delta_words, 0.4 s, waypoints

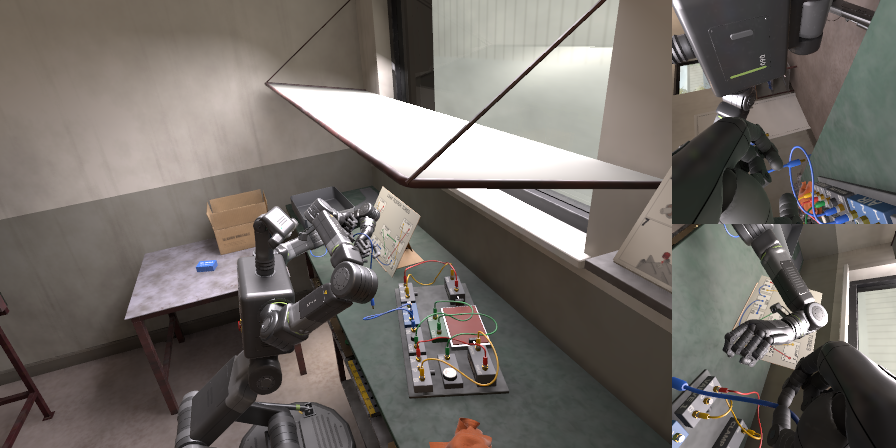R -22 675 1295, 61 79 4, -7 0 100, 0, tips 19 37 107, 20 51 109, 7 45 63, -10 43 55, -22 42 50. L 31 839 1411, 41 55 -73, 87 0 49, 14, tips 17 -26 107, 17 -67 108, 6 -44 74, -10 -40 67, -21 -39 59. Base. Camera 1025, -6 42 90, 99 13 0

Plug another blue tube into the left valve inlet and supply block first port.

R near 1 tipaway 0t500511493i502488491m500501499r500499500l500500500 L right 20 down 9 near 62 tipnear 5 cw 5 tipright 2 open 1t500500500i500500500m500500500r500500500l500500499 B500500500
